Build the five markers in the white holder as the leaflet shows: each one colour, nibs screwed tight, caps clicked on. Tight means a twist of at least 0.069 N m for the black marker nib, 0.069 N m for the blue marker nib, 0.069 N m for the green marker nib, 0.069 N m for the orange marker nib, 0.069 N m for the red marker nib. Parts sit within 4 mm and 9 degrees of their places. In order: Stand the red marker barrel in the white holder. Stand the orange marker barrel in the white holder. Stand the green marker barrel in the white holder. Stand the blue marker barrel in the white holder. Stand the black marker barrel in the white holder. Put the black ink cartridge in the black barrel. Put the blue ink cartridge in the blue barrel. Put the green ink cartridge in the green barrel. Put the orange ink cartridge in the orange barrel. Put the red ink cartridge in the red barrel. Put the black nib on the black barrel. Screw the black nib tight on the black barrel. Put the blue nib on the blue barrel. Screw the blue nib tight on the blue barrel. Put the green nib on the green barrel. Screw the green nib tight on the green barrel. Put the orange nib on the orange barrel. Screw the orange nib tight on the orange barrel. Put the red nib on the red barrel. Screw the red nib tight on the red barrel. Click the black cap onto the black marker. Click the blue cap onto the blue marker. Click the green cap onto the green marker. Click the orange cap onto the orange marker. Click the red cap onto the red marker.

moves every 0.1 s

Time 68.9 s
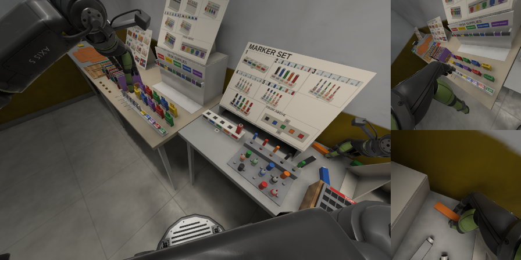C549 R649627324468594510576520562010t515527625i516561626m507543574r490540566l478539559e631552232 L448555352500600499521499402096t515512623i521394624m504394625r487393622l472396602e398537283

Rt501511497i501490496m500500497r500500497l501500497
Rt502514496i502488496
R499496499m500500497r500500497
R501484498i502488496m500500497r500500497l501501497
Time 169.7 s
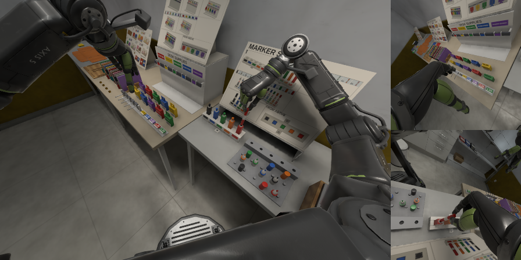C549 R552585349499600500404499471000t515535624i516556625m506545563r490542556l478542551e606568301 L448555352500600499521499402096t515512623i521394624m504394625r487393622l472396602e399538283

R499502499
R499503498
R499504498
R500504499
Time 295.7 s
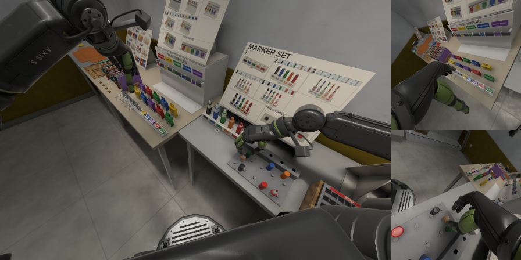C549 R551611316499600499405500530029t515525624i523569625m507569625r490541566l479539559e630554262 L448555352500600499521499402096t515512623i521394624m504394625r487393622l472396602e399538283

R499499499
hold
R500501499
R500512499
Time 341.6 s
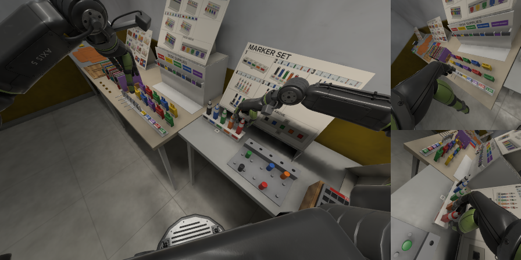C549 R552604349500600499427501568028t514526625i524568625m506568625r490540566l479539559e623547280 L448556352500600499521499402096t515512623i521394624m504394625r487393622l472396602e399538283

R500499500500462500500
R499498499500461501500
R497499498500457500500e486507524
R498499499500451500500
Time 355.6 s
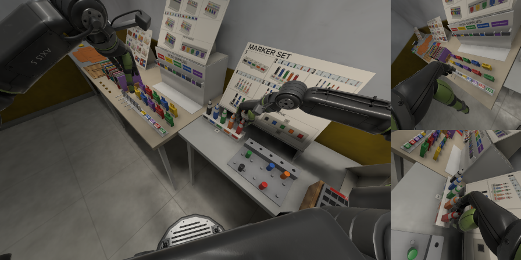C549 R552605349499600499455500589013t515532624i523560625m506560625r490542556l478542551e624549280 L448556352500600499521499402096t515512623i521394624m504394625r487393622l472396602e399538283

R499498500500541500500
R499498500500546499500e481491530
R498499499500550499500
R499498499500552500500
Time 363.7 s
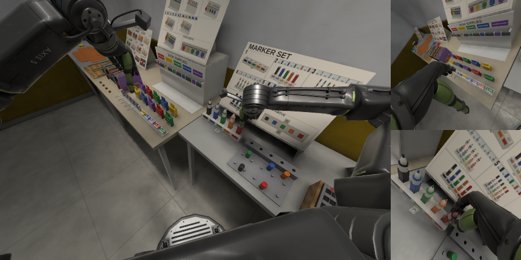C549 R552605349499600499552501586012t514533624i524560625m506560625r490543556l478542550e610543298 L448555352500600499521499402096t515512623i521394624m504394625r487393622l472396602e399538283

R500499499501506500500
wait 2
Rt507520493i498491497m499490496
Rt502507498i499497499m500496499
Rt500499500i500501500m500501500
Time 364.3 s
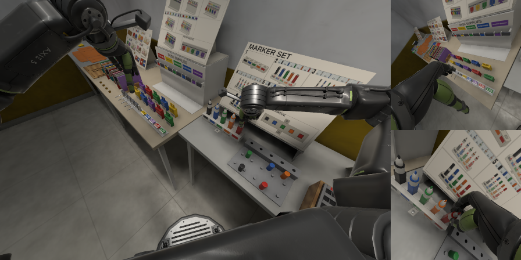C549 R552605349499600500556500583013t514532624i524560625m506560625r490543556l478542550e609543299 L449556352500600499521499402096t515512623i521394624m504394625r487393622l472396602e399538283

Rt500497500i500503500m500503500
Rt500496500i500505500m500505500
Rt501493500i500509500m500508500r500500503l500499503
Ri500506500m500506500r500499504
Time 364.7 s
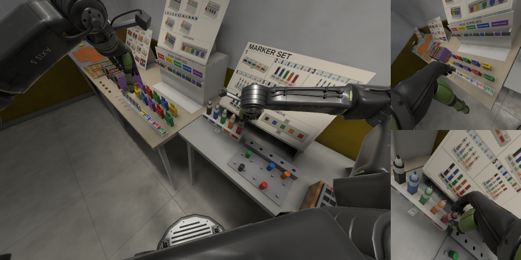C549 R552605349499600500556500583026t514526624i524568625m506567625r490543558l478541552e609543299 L448555352500600499521499402096t515512623i521394624m504394625r487393622l472396602e399538283

Rt501497500r500498507l501498506
R499496499l501499503
R499484498r500500503
R499473497500498500500r500500502l500500502
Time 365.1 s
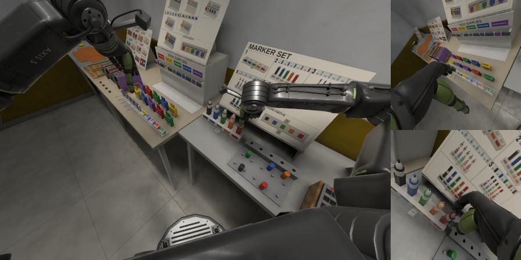C549 R552602349499600500556500583030t515525624i524569625m506569625r490541563l479540556e609542299 L448556352500600499521499402096t515512623i521394624m504394625r487393622l472396602e399538283

R498474491500487500500r500500502
R497480485500474500500
R498489482500468500500r500499501l500500502
R498497481500466500500r500499501
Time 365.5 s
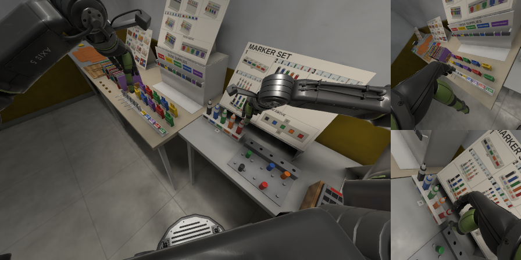C549 R551594343499600500520500598030t515525624i524569625m506569625r490540565l478539559e617543290 L449555352500600499521499402096t515512623i521394624m504394625r487393622l472396602e399538283

R497502481500466500500l501500501
R497504481500466500500
R497505480500465500500
R497505480500465500500
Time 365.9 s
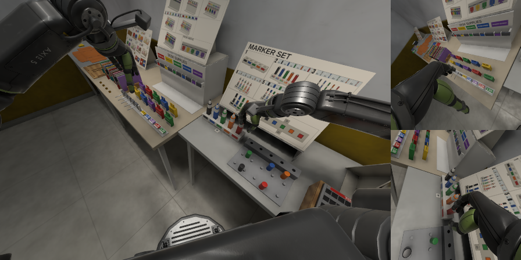C549 R550596334500600500468500595030t515525624i524569625m506569625r490540566l479539559e626548276 L448556352500600499521499402096t515512623i521394624m504394625r487393622l472396602e399538283

R497505480500465500500
R497506481500466501500
R497507481500466501500
R497507481500465500500
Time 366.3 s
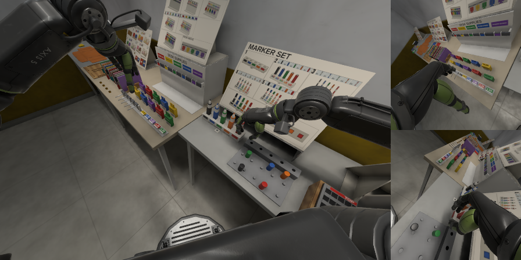C549 R549599326499600500424499565030t515525624i524569625m506569625r490540566l479539559e629552266 L448555352500600499521499402096t515512623i521394624m504394625r487393622l472396602e399538283

R497507481500465500500
R497507481500466500500
R497508481500465500500
R497509480500465500500
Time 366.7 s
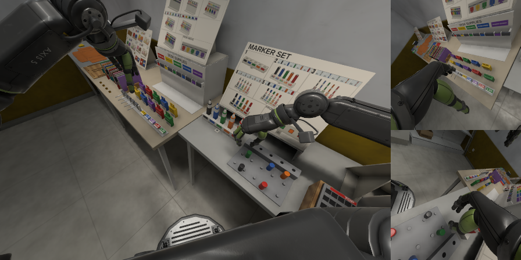C549 R548602319499600500403499525030t515525624i524569625m506569625r490540566l479539559e629552267 L448556352500600499521499402096t515512623i521394624m504394625r487393622l472396602e399538283

R497509481500466500500
R497510481500465500500
R497512480500465500500e492494521 Le501500500
R497514481500466500500
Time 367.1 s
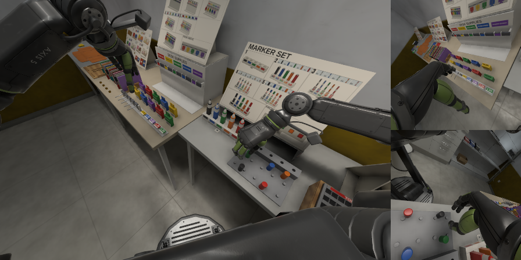C549 R547608310499600499406499467030t515525624i524569625m506569625r490540566l479539559e627551273 L448555352500600499521499402096t515512623i521394624m504394625r487393622l472396602e399538283

R498514485501471500500
R498515487500477499500
R499512491500486499500
R499509495500493500500
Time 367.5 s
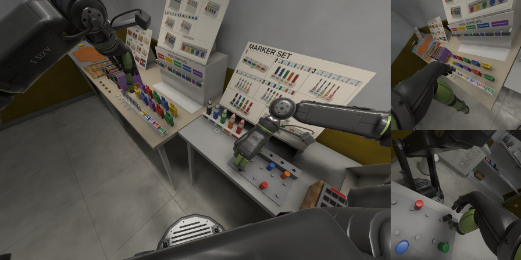C549 R547614305500600499420499441030t515525624i524569625m506569625r490540566l479539559e623550280 L448555352500600499521499402096t515512623i521394624m504394625r487393622l472396602e399538283

R499504498
hold
hold
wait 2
R500507499
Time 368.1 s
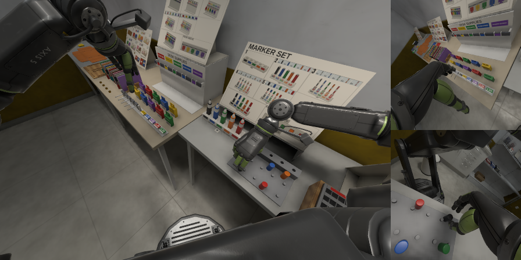C549 R547615305500600499420499440030t515525624i524569625m506569625r490540566l479539559e623550281 L448555352500600499521499402096t515512623i521394624m504394625r487393622l472396602e399538283

R500514499501500499500
R500514499
R500511499t500504500i500497500m500495500
R500507499
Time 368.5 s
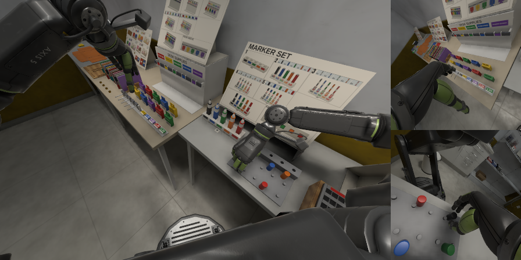C549 R547621305500600500420500440028t515525624i524569625m506568625r490540566l479539559e622551282 L448555352500600499521499402096t515512623i521394624m504394625r487393622l472396602e399538283

R499503499t500504500i500497500m500495500
Rt500504500i500497500m500495500
Rt500504500i500497500m500495500
Ri500497500m500495500
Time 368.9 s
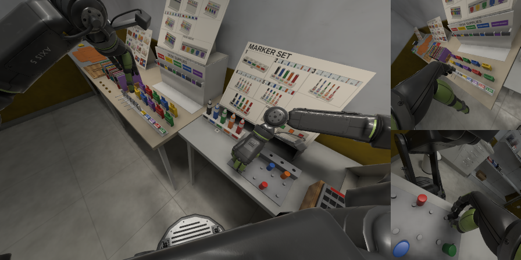C549 R547622305500600500420500440018t515530624i524564625m506562626r490540566l479539559e622552283 L448555352500600499521499402096t515512623i521394624m504394625r487393622l472396602e399538283

Rt500499500i500497501m500499500
Ri500496501
Ri500495500
R499497500i500493500
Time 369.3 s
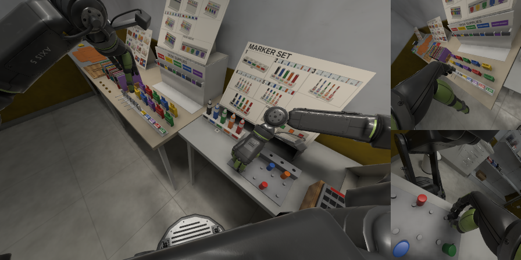C549 R547622306500600500420500440017t515529624i524560626m506561626r490540566l479539559e622552283 L448555352500600499521499402096t515512623i521394624m504394625r487393622l472396602e399538283

R498488505500504500500t500502499i499498499m500499499
R495478512500509500500t501509498i499497498m500496498r500501499
R489474527500519500500t501512497i499497498m500495498r500500497l500500497
R483474541500529500500i499495498e494491510
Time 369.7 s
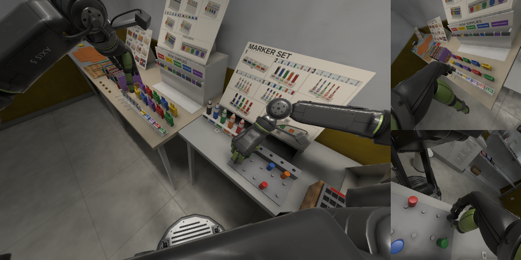C549 R545615312500600500412500453014t515531624i524559625m506560625r490540565l479539558e622550283 L448555352500600499521499402096t515512623i521394624m504394625r487393622l472396602e399538283

R481476548500533500500t501511497i499494498m500495498r500500497e491488514
R481477550500534500500t501513497i498493498m499494498r500500497l501501498
R481479550501535500500t502514496i498492498m499493497r500500497l501501498
R481479548501534500500t502516495i498492497m499492497r500500497l500501498
